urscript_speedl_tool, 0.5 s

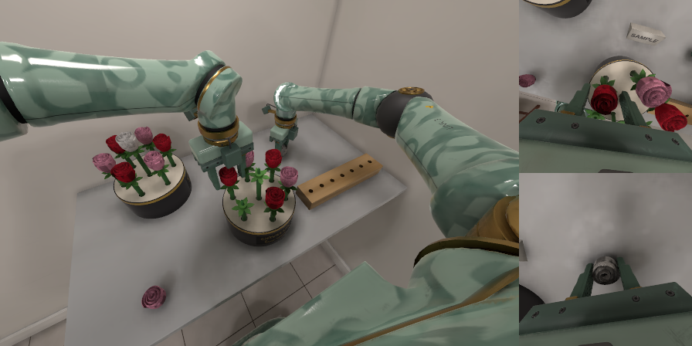R 82 487 532, 0 100 1, 54 -1 84, 41. L -70 341 281, 0 100 -1, 83 0 56, 54. Base. Camera 507, 0 76 65, 100 0 0

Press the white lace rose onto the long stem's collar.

speedl(in_tool([0.001, -0.002, -0.079, 0.00, 0.00, 0.00]), a=5) # right
rq_move(167) # right
speedl(in_tool([-0.002, -0.002, -0.077, 0.00, 0.00, 0.00]), a=5) # left
rq_move(130) # left
set_base([0.000, 0.000, 0.000])
